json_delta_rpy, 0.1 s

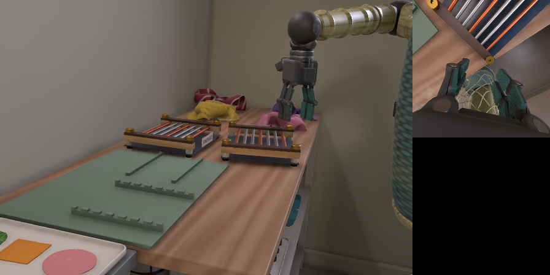R 465 -258 160, -1 0 -100, -66 -76 0, 59. Base. Camera 147 862 366, 46 -86 -24, -88 -48 5

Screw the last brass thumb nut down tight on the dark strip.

{"arm": {"position": {"x": -0.3, "y": 10.0, "z": 10.4}, "rotation": {"roll": -0.2, "pitch": 0.1, "yaw": 0.0}, "grip": 0.89}}
